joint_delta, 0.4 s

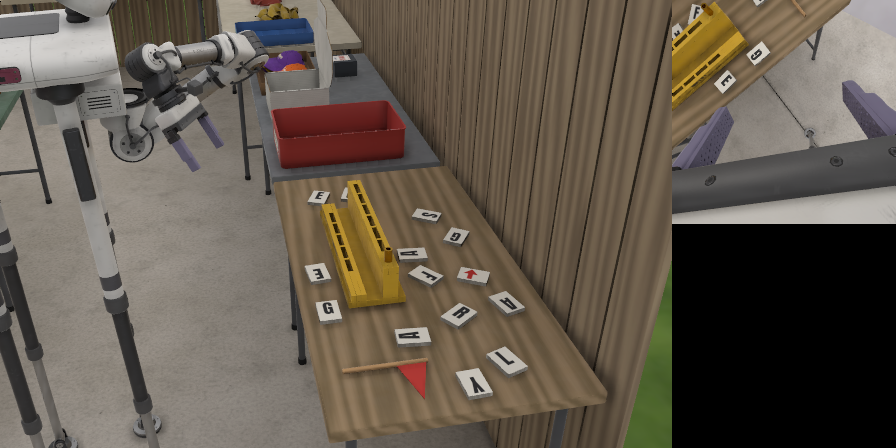R joints 0 118 52 127 75 106 -99, 386 -333 472, 42 -28 -86, -56 -83 -1, 110. Torso joints 677. Base. Camera 229 -1766 1120, 26 82 -51, 95 -31 -2

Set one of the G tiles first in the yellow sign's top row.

R501500501499500500501500 B505488507
